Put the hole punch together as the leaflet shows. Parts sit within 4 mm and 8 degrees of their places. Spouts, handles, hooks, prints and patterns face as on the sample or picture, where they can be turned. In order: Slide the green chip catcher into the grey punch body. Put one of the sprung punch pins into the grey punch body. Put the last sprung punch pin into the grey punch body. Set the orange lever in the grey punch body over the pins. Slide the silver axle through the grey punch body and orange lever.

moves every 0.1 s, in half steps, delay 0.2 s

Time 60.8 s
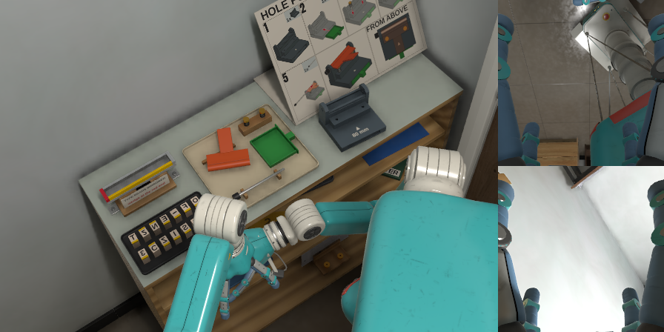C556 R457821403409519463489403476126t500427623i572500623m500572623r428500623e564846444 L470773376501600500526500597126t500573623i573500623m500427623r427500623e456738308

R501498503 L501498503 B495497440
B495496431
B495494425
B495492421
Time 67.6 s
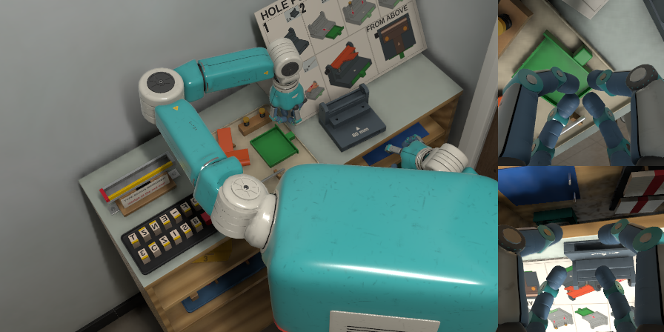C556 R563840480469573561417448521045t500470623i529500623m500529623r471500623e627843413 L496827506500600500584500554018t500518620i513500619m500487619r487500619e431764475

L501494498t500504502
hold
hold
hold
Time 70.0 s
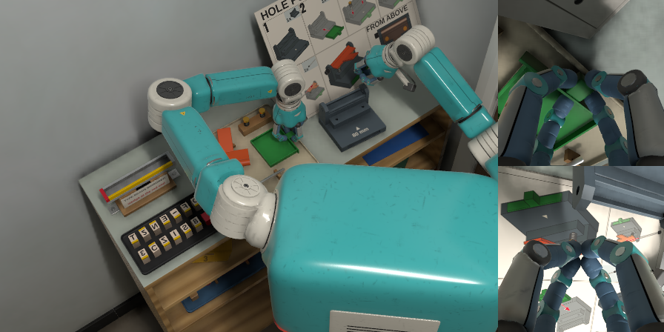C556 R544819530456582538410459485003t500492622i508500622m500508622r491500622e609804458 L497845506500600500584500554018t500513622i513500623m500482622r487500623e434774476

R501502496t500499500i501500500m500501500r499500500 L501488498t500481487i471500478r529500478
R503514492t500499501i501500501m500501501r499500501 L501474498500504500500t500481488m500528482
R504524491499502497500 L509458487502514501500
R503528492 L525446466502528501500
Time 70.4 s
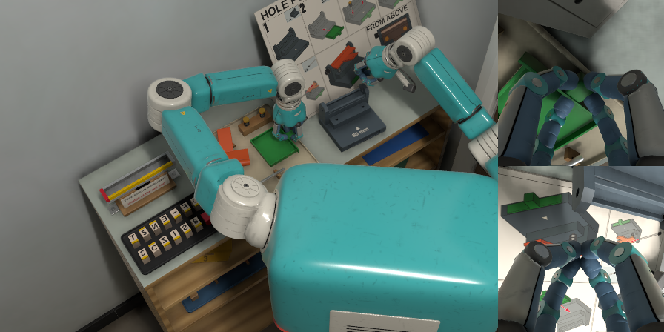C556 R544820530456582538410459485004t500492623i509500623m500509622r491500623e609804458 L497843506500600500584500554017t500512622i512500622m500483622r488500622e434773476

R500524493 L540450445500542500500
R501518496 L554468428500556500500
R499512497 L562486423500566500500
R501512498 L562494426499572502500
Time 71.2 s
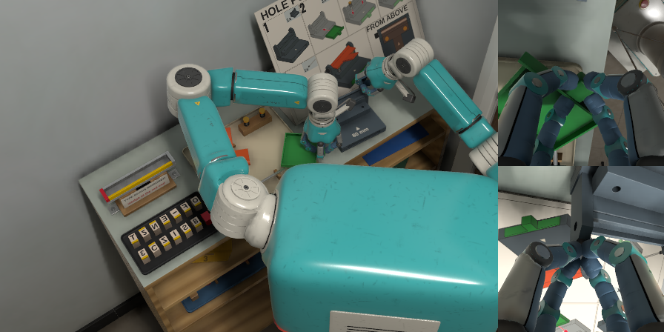C556 R545828528457582538410460485003t500493623i509500623m500509623r491500623e610809455 L519833482500600501596501472017t500512622i512500622m500483622r488500622e448770483

L587500476500574500500
Rt500497501 L596500484502572501500
L598504490500564500500
L593510493500552500500
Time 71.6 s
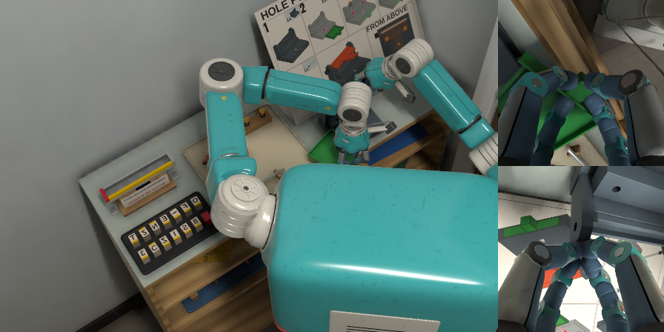C556 R545828528457582538410460485003t500493622i508500623m500509623r491500623e610809455 L535834477500600500572500430017t500512622i512500622m500483622r488500622e462771486

Rt500497502 L573518495500540500500
Rt500496502i501500501 L545522496501526498500
L522518500501514498500
L507508500
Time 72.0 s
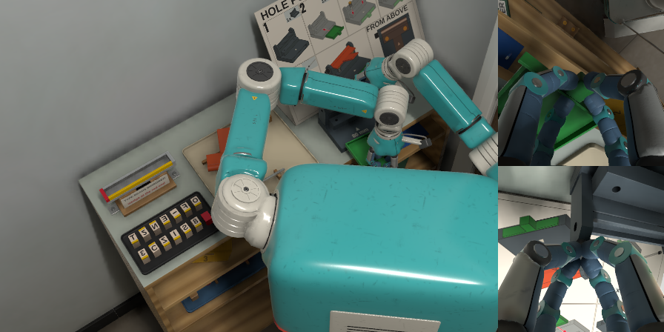C556 R545828528457582538410460485003t500493622i508500623m500509623r491500623e610809455 L553837475499600500542500409017t500512622i512500622m500483622r488500622e482773486

Rt500496503
Rt500495503 L498498499500500500500
Ri501500501
R503510502 L499496502497500498500
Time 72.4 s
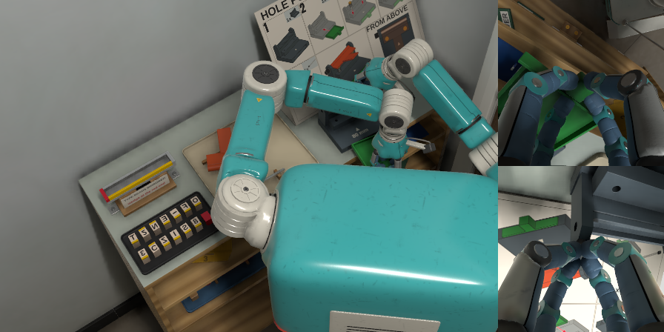C556 R544828528457582538410460485003t500493622i508500623m500509623r491500623e610809455 L555839475500600500539500408017t500512622i512500622m500483622r488500622e484775485

R503520502t500494503 L499494504491498496500
R503528502i502500501 L499490509481496492500
R505538503 L498490513473496487500
R505540503t500493504 L497488519467494485500
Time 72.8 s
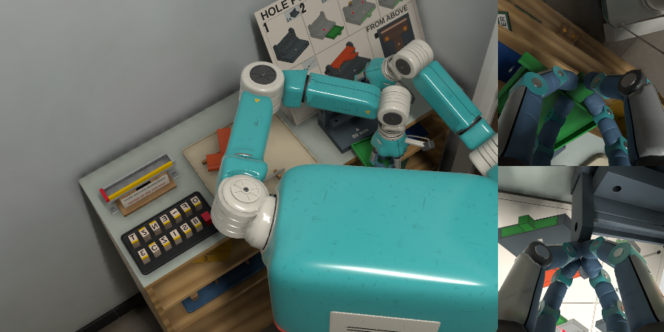C556 R544828528456581539410459485002t500493622i508500623m500509623r491500623e610810455 L555838476503600493540492409017t500512622i512500622m500483622r488500622e482776485

R503540502t500492504i503500502 L497488519465494484500
Rt500491504i504500503 L498488518468494486500
R503540502 L498492513478496490500
Rt500490505i505500503 L497496512487498494500
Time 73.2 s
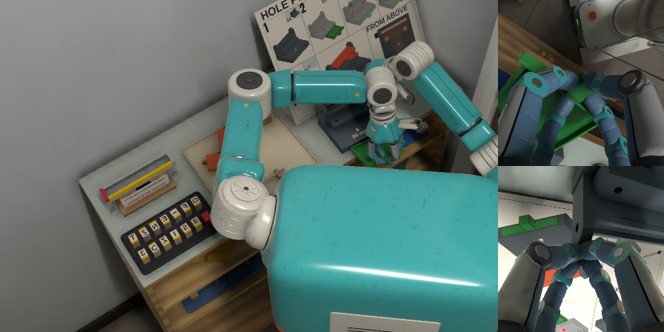C556 R544828528456581540410459484002t500494622i507500622m500509623r491500623e610810454 L554836478513595472541469414017t500512622i512500622m500483622r488500622e477780485

Rt500489505 L494498513
Rt500488505i506500504 L492500509
Ri507500504 L491500503
Rt500487506 L493498503498496499500
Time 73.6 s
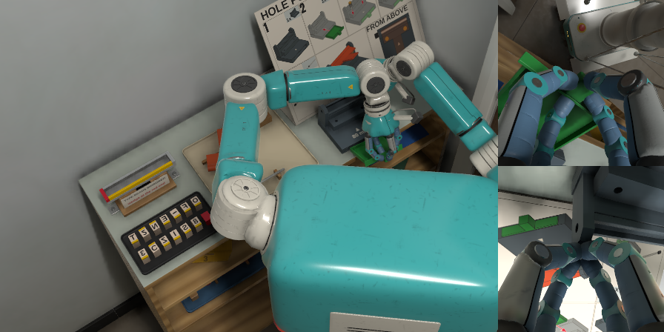C556 R544828528456581539410459484002t500494622i507500622m500509623r491500623e610810454 L553835480517592465541461418017t500512622i512500622m500483622r488500622e474782485

Ri508500504 L500498507498488499500
Rt500486506 L504494512500488500500
Rt500485506i509500505 L503488514503496502500
L503492507510500507500
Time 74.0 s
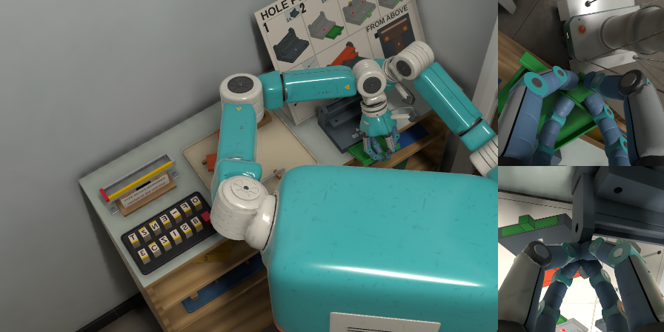C556 R544828528456581539410459484002t500494622i507500622m500509623r491500623e610810455 L553835480520592466546460420017t500512622i512500622m500483622r488500622e472783485

Rt500484506i510500505 L508508495520502513500
L509522489530502517500
Rt500483507i511500506 L508526491534500517500
Rt500482507i512500506 L506528494530500517500
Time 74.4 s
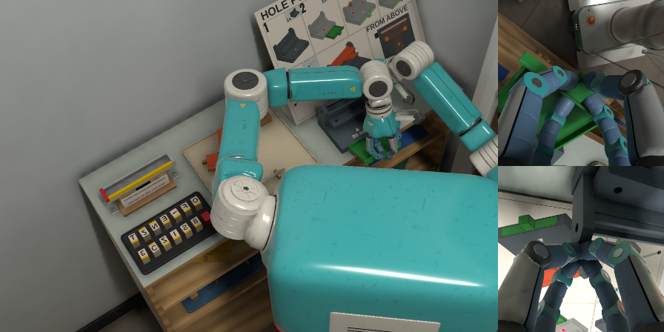C556 R544828528456581539410459484003t500493621i507500622m500509623r491500623e610810455 L554835480513596475547472416017t500512622i512500622m500483622r488500622e475780485

L503528499525500514500
Ri513500506 L499526504520500510500
L495522511512500508500
Rt500481507i514500506 L493516514507500504500i471501478m500527483r529501478
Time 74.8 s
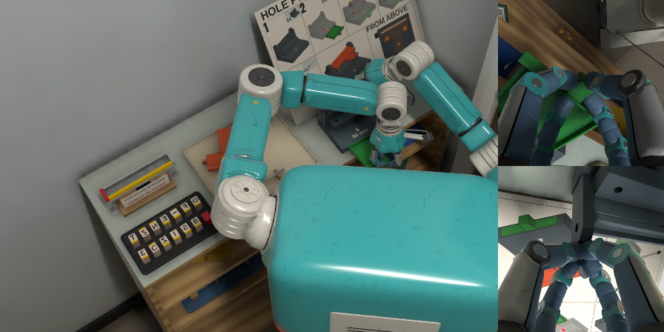C556 R544828528456581539410459484003t500493621i507500622m500509623r491500623e610810455 L555842479502600496549496413017t500513622i512500622m500483622r488500622e482777485

hold
Ri515500506
Li471501478m500525484r529501478
Rt500480508i516500507 Li471501478r529501478
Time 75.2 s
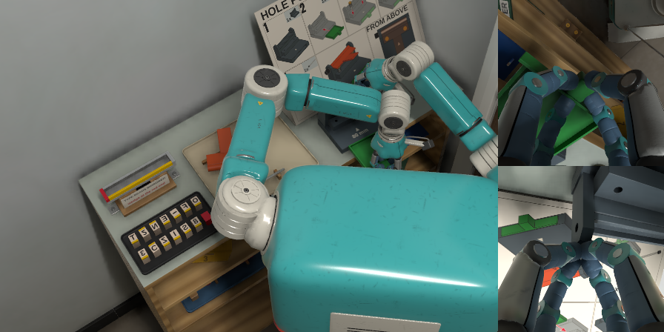C556 R544828528456581540410459484003t500493621i507500622m500509623r491500623e610810455 L555844479500600500549501413017t500513622i512500622m500484622r488500622e484777485

Ri517500507 L497500508t500480487i471502478r529502478
L502500497i471502478r529502478
Ri518500507 L505492492491502496500i471502478r529502478
L503478495473506487500i471502478m500526484r529502478
Ri519500507 L496468507463506480500i471502478r529502478
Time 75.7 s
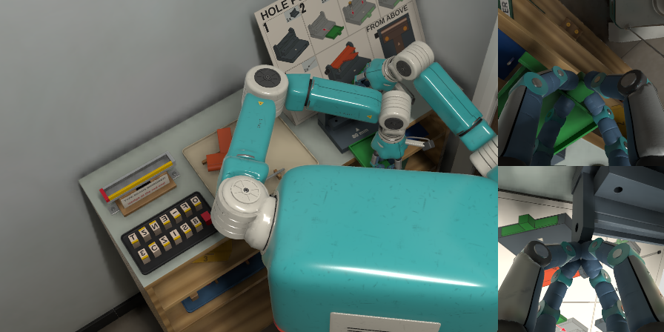C556 R544828528456581540410459484003t500493622i507500622m500509623r491500623e610810454 L555844479499600501549502413017t500513622i512500622m500483622r488500622e485777485

Rt500479507 L488464514459506478500i471502478r529502478
Ri520500507 L490468515463506480500i471502478r529502478
L492478512473504487500i471502478r529502478
Ri521500507 L496488509484502492500i471502478r529502478
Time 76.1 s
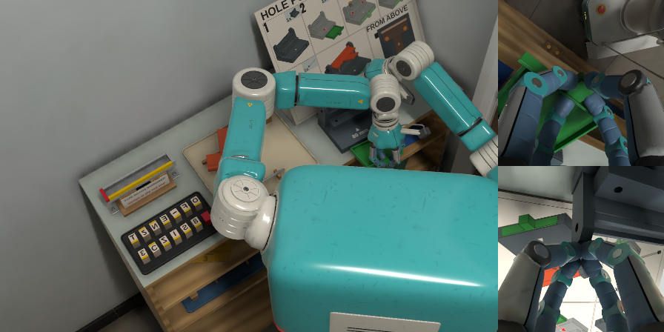C556 R544828528456581540410459484003t500493622i507500622m500509623r491500623e610810454 L555838478511597478544475414017t500513622i512500622m500483622r488500622e477780485

L498494506492500497500i471502478r529502478
Ri522500508 Li471502478r529502478
Li471502478r529502478
Ri523500508 Li471502478r529502478
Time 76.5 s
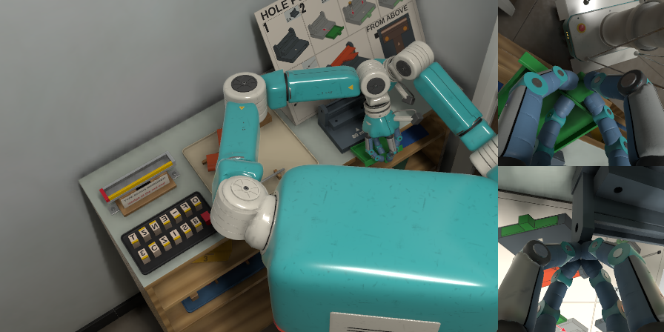C556 R544828528456581539410459484003t500493621i507500622m500509623r491500623e610810454 L554835479517592464540460417017t500513622i512500622m500483622r488500622e474782485

Rt500479508 Li471502478r529502478
Ri524500508 Li471502478r529502478
L498502506i471502478r529502478
Ri525500508 L500504507i471502478r529502478
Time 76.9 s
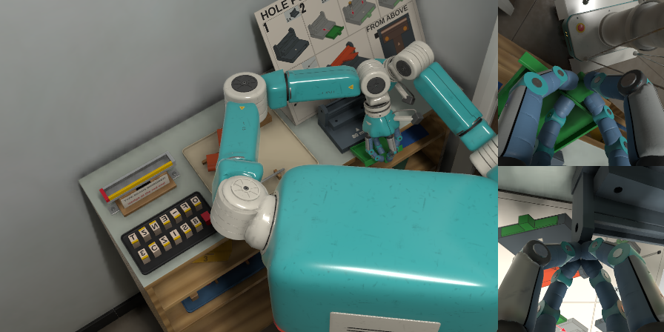C556 R544828528456581539410459484003t500493622i507500622m500509623r491500623e610810454 L554835479517592464540460418017t500513622i512500622m500483622r488500622e474782485

Li471502478r529502478
Ri526500508 Li471502477r529502478
Li471502477r529502478
Li471502478r529502478
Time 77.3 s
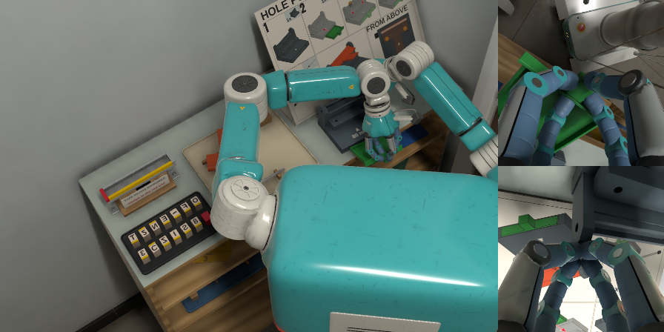C556 R544828528456581539410459484003t500493622i507500622m500509623r491500623e610810454 L554836479517592464540460418017t500513622i512500622m500483622r488500622e474782485

Ri527500509 L498500503498500499500i471503478r529503478
L497500505497500498500i471503478r529503478
Ri528500509 L496500509497498498500i471503478r529503478
Rt500479507i529500508 L494500513i471503478m500526485r529503478
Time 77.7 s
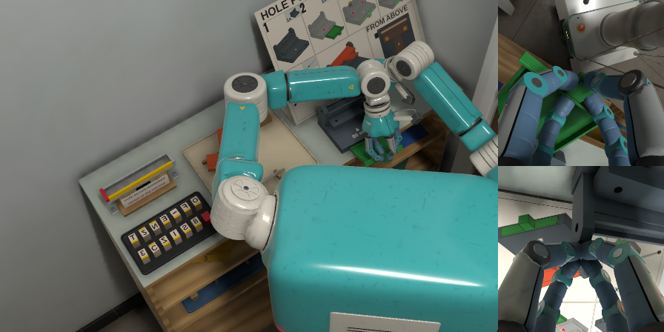C556 R544828528456581539410459484003t500493622i507500623m500509623r491500623e610810454 L554836479518592464540460418017t500513622i512500622m500483622r488500622e474783485

L492500512i471503478r529503478
Ri530500508 L490500505i471503478r529503478
L493500503500496500500i471503478m500527484r529503478
Ri531500508 L502500508500488500500i471503478r529503478
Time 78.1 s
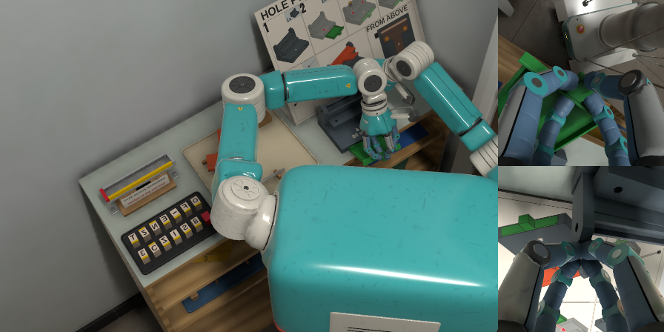C556 R544828528456581539410459484003t500493622i507500623m500509623r491500623e610810454 L553836481519591463541459419017t500513622i512500622m500483622r488500622e473783485

Rt500480507 L504496512500488500500i471503478r529503478
L501488513502496501500i471503478r529503478
Ri532500508 L501494506510500507500i471503478r529503478
L506510494523502513500i471503478r529503478
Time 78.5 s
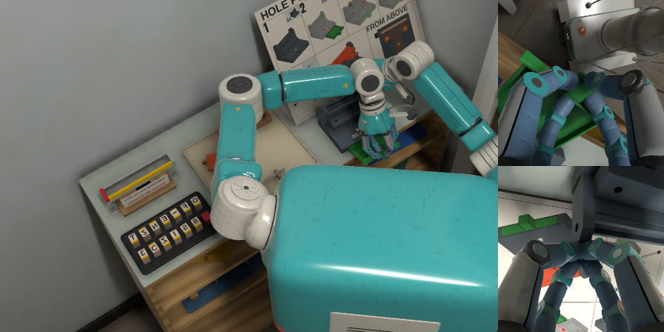C556 R544828528456581539410459484003t500493622i507500622m500509623r491500623e610810454 L552836482521591464545459421017t500513622i512500622m500483622r488500622e471783485

Rt500481507i533500509 L509522489531502518500i471503478m500527483r529503478
L509526489533500519500i471503478r529503478
Rt500482507 L506528494530498517500i471503478r529503478
Ri534500509 L503528499525500514500i471503478r529503478
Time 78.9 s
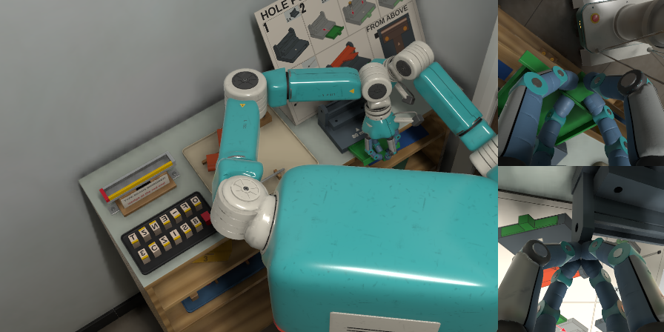C556 R544828528456581539410459484003t500493621i507500622m500509623r491500623e610810455 L553838481511598481547478415017t500512622i512500622m500482623r488500622e477778486

L498526506518500509500i471503478r529503478
Rt500483507 L495522511512500508500i471503478r529503478
Ri535500509 L495514511507500504500i471503478r529503478
Li471503478r529503478
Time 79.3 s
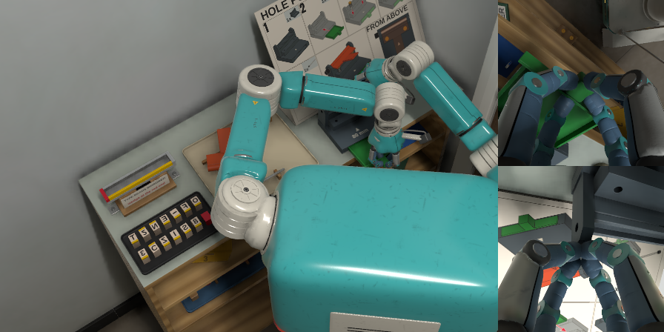C556 R544828528456581539410459484003t500492622i507500623m500509623r491500623e610810455 L554843481502600496549496413017t500512622i512500622m500483623r488500622e482777485

Ri536500508 Li471503478r529503478
Rt500484506 Li471503478r529503478
Ri537500508 Li471503478r529503478
L496502509i471503478r529503478
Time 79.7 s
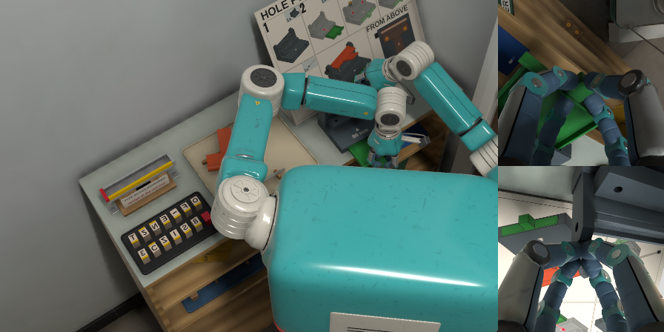C556 R544828528456581540410459484003t500493622i507500623m500509623r491500623e610810454 L553845482500600500549500413017t500512622i512500622m500483622r488500622e483777485

L490502520i471503478r529503478
Rt500485506i538500508 L485500531i471503478r529503478
L480500537i471503478r529503478
L479500539i471503478r529503478
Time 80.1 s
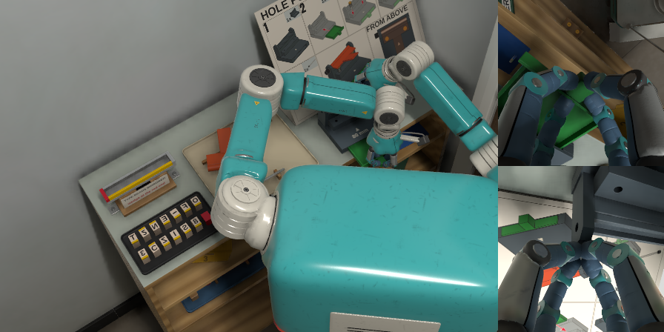C556 R544828528456581540410459484003t500493622i507500623m500509623r491500623e610810454 L552845483500600500549500413017t500513622i512500622m500483622r488500622e482777485

Ri539500508 L483500534t500482488i472502479m500525484r528502479
Rt500486506 L489500524t500491495i485502492m500513494r515502492
Ri540500508 Lt500501500i500500501m500500501r501500500
Lt500502500i501500500m500499500r499500500
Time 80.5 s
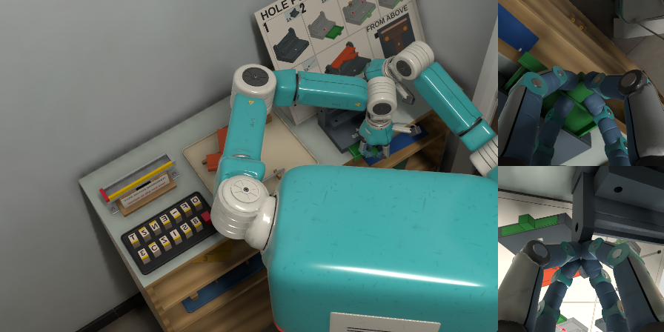C556 R544828528456581540410459484003t500493622i507500623m500509623r491500623e610810454 L548845490500600500549499413017t500513622i512500622m500483622r487500622e478777486

Lt500502500i502500500m500497500r498500500
Rt500487506i541500508 Lt500503499i503500499m500497499r497500499
hold
Ri541500507
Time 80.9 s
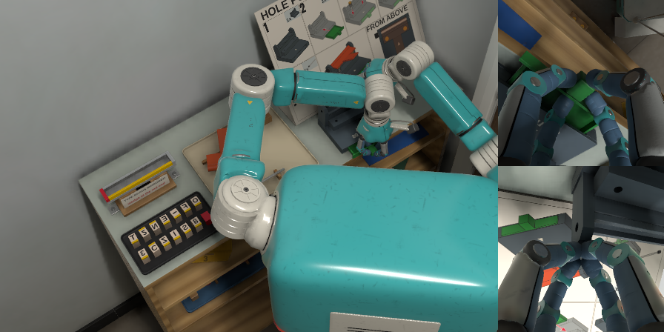C556 R544828528456581540410459484003t500493622i507500623m500509623r491500623e610810454 L548845491500600500549499413022t500516622i515500623m500481623r485500623e478777486

Ri542500507 Lt500502501i504500500m500501500r496500500
L501498503505500503500t500502501
L501498503517500506500m500501501r497500501
Ri542500508 L501496503533502512500t500502501m500500501
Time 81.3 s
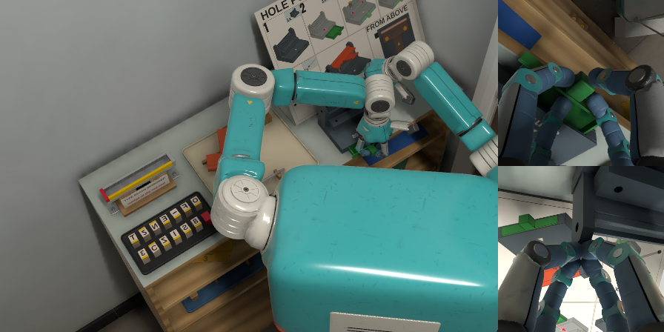C556 R544828528456581540410459484003t500493622i507500622m500509623r491500623e610810454 L548845491501600500549499413026t500518622i517500623m500479622r483500622e478777486

L498494503546502518500
Ri543500508 L496494507549500520500i501500500
L495496511546498518500
L491498521531500511500
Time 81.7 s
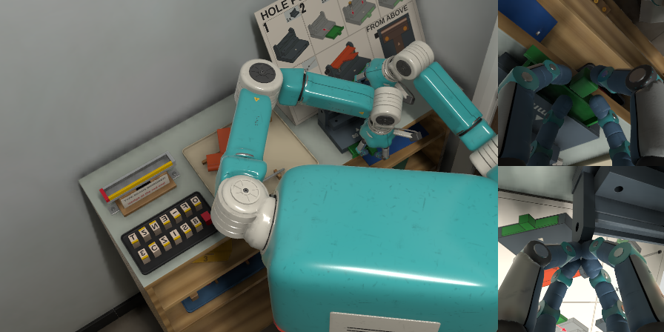C556 R544828528456581540410459484003t500493622i508500622m500509623r491500623e610810455 L548844492492597522547523415028t500520623i520500623m500479623r480500623e483772486

Rt500488506 L485500531513500506500
Ri544500508 L479500536r499500500
L482500536500500500500
Rt500487505 L487500527
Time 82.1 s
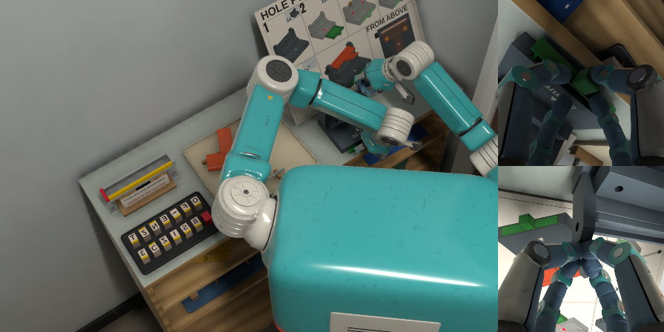C556 R544828528456581540410459484003t500493622i508500623m500509623r491500623e610810455 L545844496483588544545547424029t500521623i521500623m500479623r480500623e488769485

Ri544500507
L492500523i501500501
hold
hold
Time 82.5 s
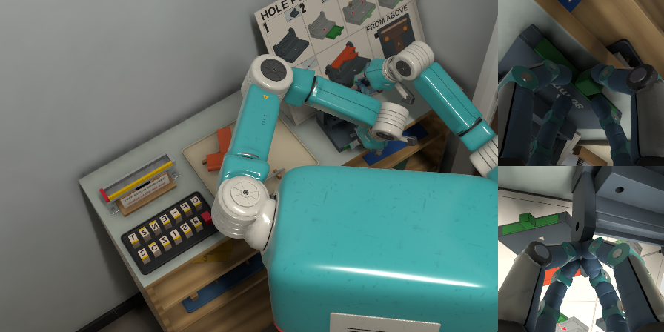C556 R544828528456580540410459484003t500493622i507500623m500509623r490500623e610810455 L544843498483589543545546423029t500522623i520500622m500479623r478500623e487769485

Ri543500507 L497496512t500498499r502500500
L503488502i502500502r501500500
L494472494500502500500t500496499i498500500m500504499r504500499
L475456491494502498500t500493497i492500496m500509496r508500496
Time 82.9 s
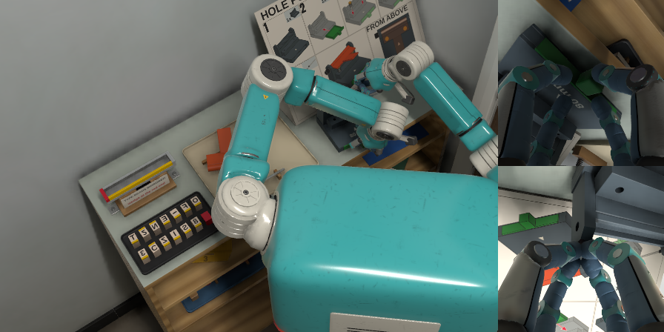C556 R544828528456580540410459484003t500493622i507500623m500509623r490500623e610810455 L544843498483589543545546423029t500522624i520500623m500479623r477500623e487769485

L444456494489500498500t500499500i499500499m500501500r501500500
L418464501486500496500t500502501m500497501r499500501
L404474509483502494500i504500502
Rt500486506i544500507m500501500r499500500 L397484512480502494500
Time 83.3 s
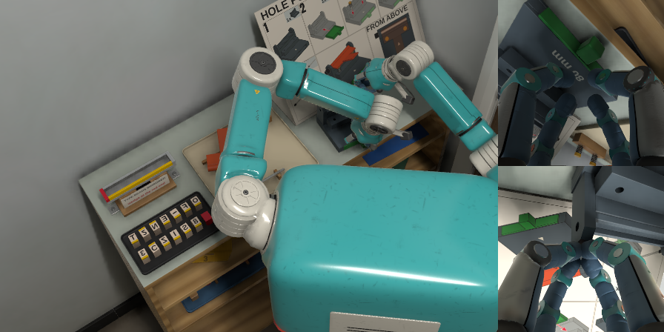C556 R544828528456580540410459484003t500493622i508500623m500509623r490500623e610810455 L536835496485591539545542421021t500517622i517500622m500484622r482500622e473762486

R506532499t500481506i547500506m500504500r496500500 L396488516478500493500
R506518499t500480506i546500505 L398490522477500492500
R507502497t500480506 L399492527477500492500
R505484492t500494501i542500505m500502500 L402490534477502492500
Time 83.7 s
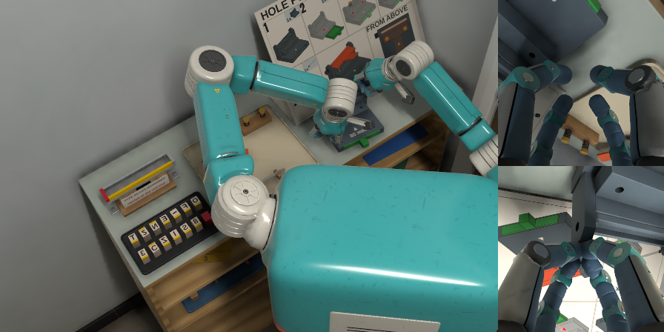C556 R544828528456581540410459484005t500492622i508500623m500510623r490500623e610810455 L516831498489595528546530416027t500520623i520500623m500480623r480500623e453759484

R511484469498504499500t500506496i536500504 L407488544478502493500
R520496444501510503500t500509496i510500501 L412490555483500494500
R529510423502516504500t500507497i479500497e532566451 L422490561484500495500
R532520414504520505500i471500496 L434490564488502497500
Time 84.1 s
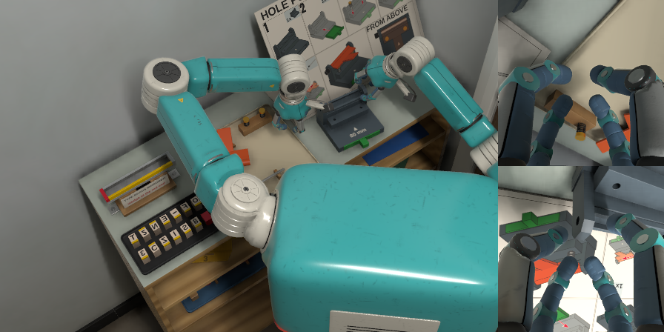C556 R546825525458582539409459487021t500479625i546500628m500513623r487500623e613813453 L493830507497600509547510412027t500520623i520500623m500480623r480500623e430758473

R530526410504526505500t500502499i476500496 L450494555492502497500
R531532408505530508500i487500497 L467496543494500498500
R531532408506530509500t500501500i493500498 L484496525
R531532408506528509500t500501500
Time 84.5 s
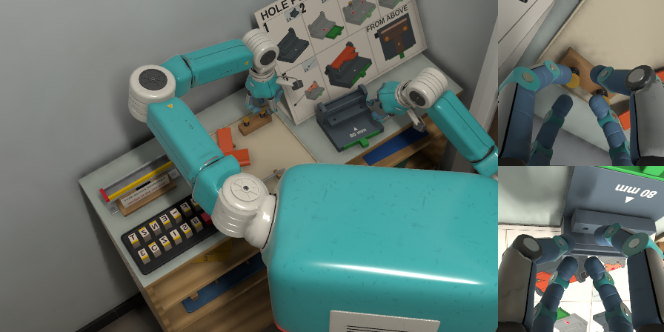C556 R553830507462579548410456502016t500484623i519500625m500514623r487500623e620828438 L480828519500600501547501412027t500520623i520500623m500480623r480500623e428759472

R528530413505524508500
R526528419505518508500t500501500 L499498497
R523522436504512505500t500501500i499500500
R516516453502508501500
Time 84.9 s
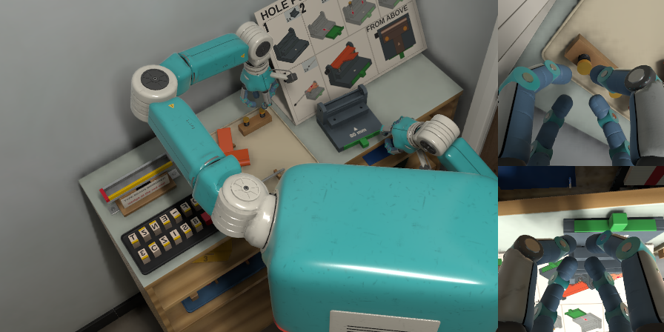C556 R559837488467574559415449517015t500485623i515500624m500514623r487500623e625840419 L479828521500600500547500412027t500520623i520500623m500480623r480500623e428759472

R507510474500504500500
hold
hold
hold
